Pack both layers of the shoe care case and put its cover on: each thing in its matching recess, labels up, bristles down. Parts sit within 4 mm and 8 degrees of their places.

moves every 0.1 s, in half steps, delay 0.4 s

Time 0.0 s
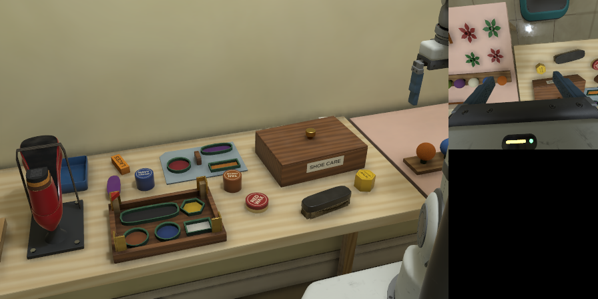C533 R616620484500600500403500475110e592522403

hold
B503500503
B512500512
B524501525
R497502505 B534501540
B541501550
R500500500 B544502557
R497500501 B543503560
B538503556
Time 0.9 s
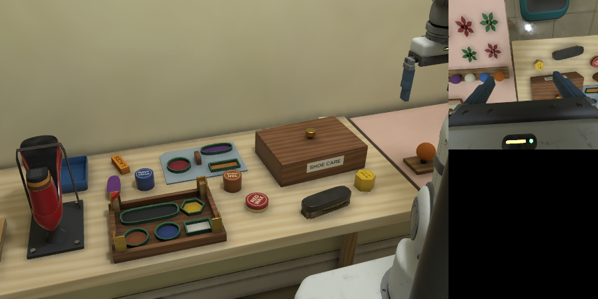C533 R611620490500600500404500472110e590522407

B529504546
B518505528
hold
R505498496
R505498496
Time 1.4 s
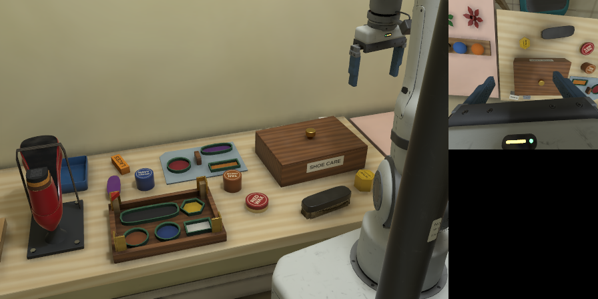C533 R584620514500600500410500457110e576522429

hold
hold
hold
R504518493500500500460 B500500500
R507544488500500500460
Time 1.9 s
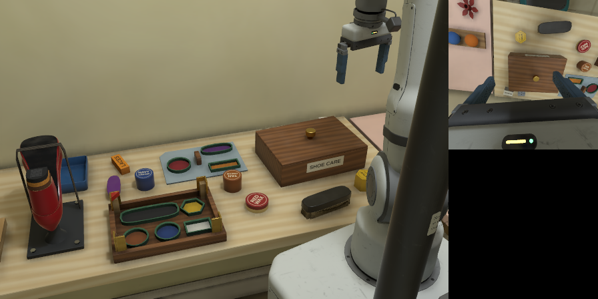C533 R581620515500600500411500455110e575522431

R513578477500502500460
R517602473500502500460
R519618470500502500466
R520620468
R519620467500502500500
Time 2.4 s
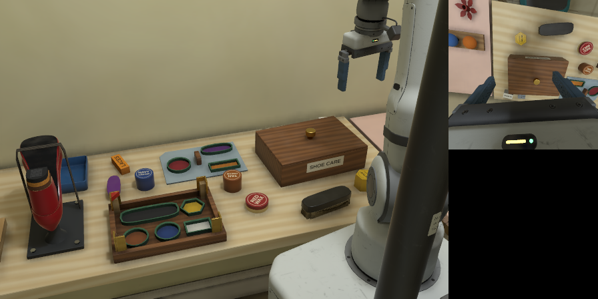C533 R583628512500600500410500456099e576522432

R519618467
R517614473
R514606478
R508580486501502498500
R504552493
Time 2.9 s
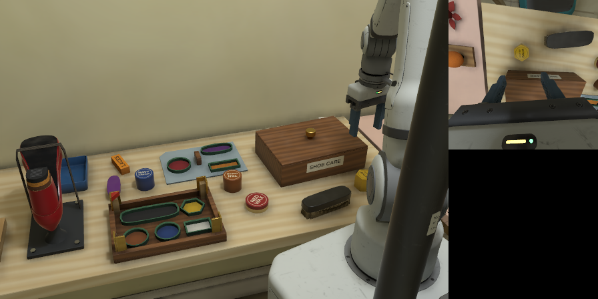C533 R587656505500600500410500457065e578526443

R501522498
hold
R500500500
hold
R500502500
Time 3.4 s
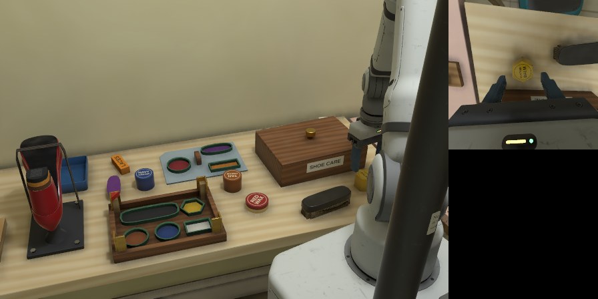C533 R590677501500600500409500458065e582535460

R501516498499502502500
R501532498500506500500
R502542501
R500542500500502500491
R500532500
R500520500
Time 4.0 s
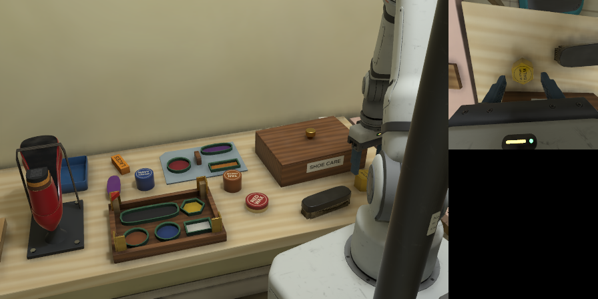C533 R590680501500600500408500460065e583537462

R500508500
R500502500
hold
R500500500500500500485
hold
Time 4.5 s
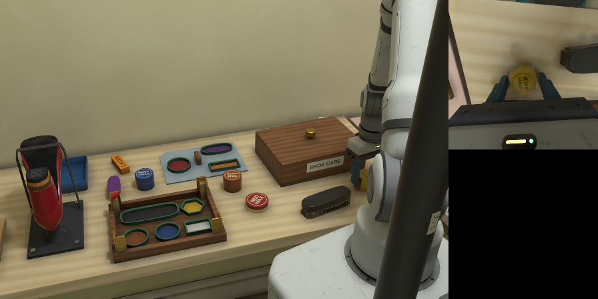C533 R590687501500600500408500460056e584541468

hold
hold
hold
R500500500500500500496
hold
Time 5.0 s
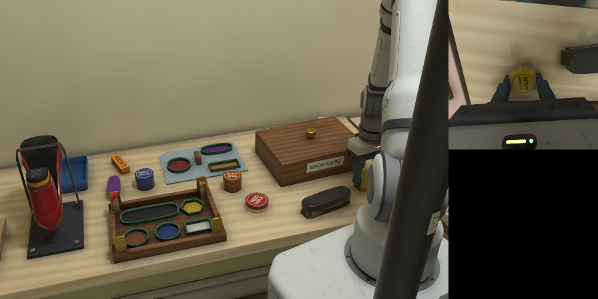C533 R590687501500600500408500460044e584542469

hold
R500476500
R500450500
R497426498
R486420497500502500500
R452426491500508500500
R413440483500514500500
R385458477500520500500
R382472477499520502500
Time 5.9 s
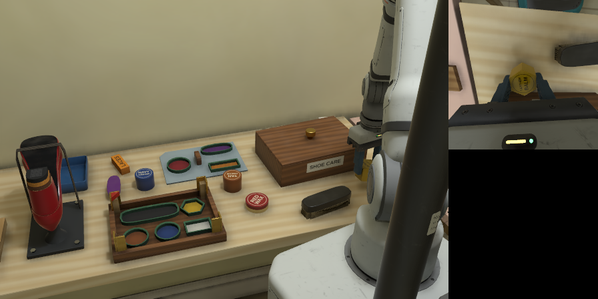C533 R589675501500600500408500461044e582534458

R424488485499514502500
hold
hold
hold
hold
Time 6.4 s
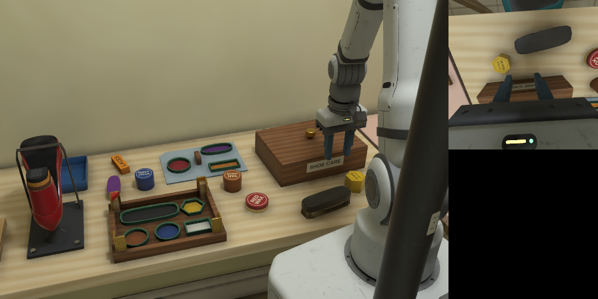C533 R565664496501600500403501474040e569527446

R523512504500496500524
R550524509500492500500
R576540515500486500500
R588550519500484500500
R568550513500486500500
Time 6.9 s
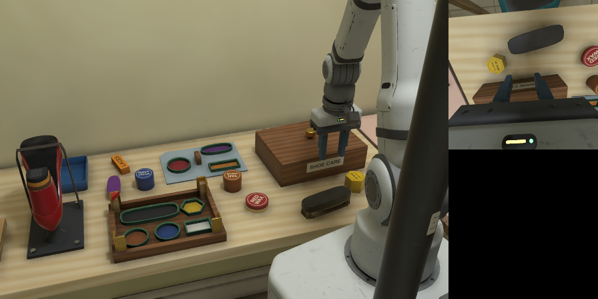C533 R565665497500600500403500474040e569528447

R539540508
R512520502
hold
R500500500
hold
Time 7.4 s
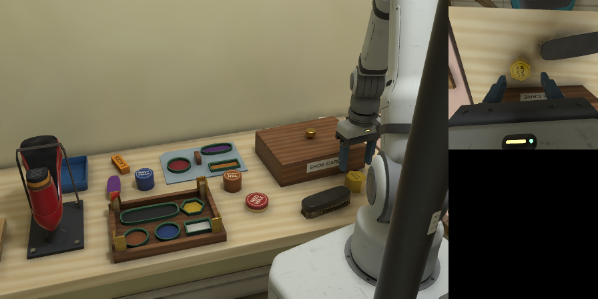C533 R583676500499600500407499464064e579534459

R500504500
R500516500500498500500
R498532499
R498542499
R500542500500500500491
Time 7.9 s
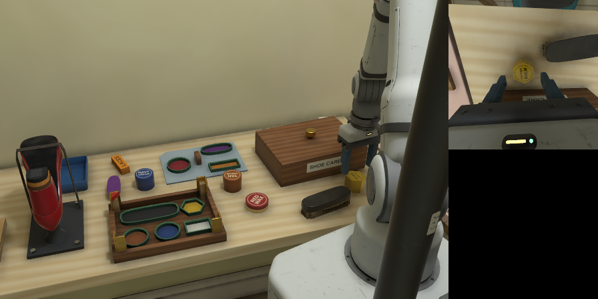C533 R583677500500600500407500464064e579535460

R500530500
R500520500
hold
hold
hold
